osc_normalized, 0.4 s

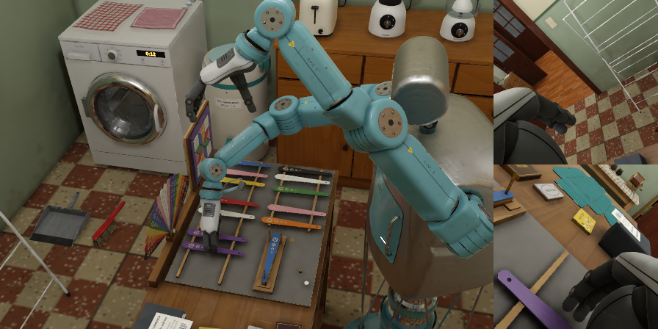R 583 -145 42, 0 4 -100, 32 95 3, 28, tips 15 25 124, 24 68 126, 7 68 125. L 534 51 636, 0 0 -100, -100 0 0, 96, tips 15 12 123, 21 -106 124, 4 -106 125. Base. Camera 574 945 1225, -7 -77 -63, -99 12 -4

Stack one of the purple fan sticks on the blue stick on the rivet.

[0.001, 0.019, -0.069, 0.006, 0.018, 0.000, 0.41, 0.000, 0.000, 0.000, 0.000, 0.000, 0.000, 0.000, 0.000, 0.000, 0.000, 0.000, 0.000, 0.000, 0.000, 0.000, -1.00, 0.000, 0.000, 0.000, 0.000, 0.000, 0.000, 0.000, 0.000, 0.000, 0.000, 0.000, 0.000]
